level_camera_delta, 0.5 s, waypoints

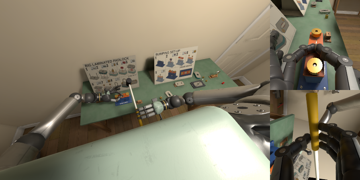R 25 534 160, -95 12 -29, -2 -94 -33, 12, tips 0 -16 145, 23 14 146, 0 14 146, -23 13 146. L -117 648 345, 92 30 26, 27 3 -96, 0, tips 0 9 142, 23 -78 145, 0 -4 144, -23 -78 145. Base. Head -16 58. Camera 1600, 0 85 52, 100 0 0

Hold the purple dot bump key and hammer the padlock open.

R523517504500503500488t500521490i500489496m500488495r500489496 L500500500500500500500t500486494i500500500m500530479r500500500 B500500500 E501500
